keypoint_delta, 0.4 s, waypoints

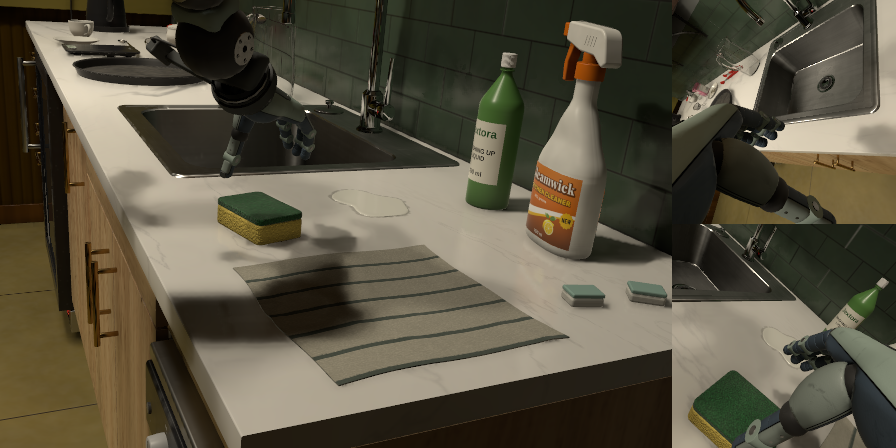R -70 208 805, -12 93 35, 67 -18 72, 81, tips 13 -10 103, 18 89 104, 3 90 105, -11 90 102. L -352 35 927, 0 100 0, -35 0 -94, 81, tips 13 10 103, 18 -89 104, 3 -89 105, -11 -90 102. Camera 1212, 3 33 94, 100 -8 0

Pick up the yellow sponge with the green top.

R499528509496496515503493507i500500500 L500500499500500501500499501
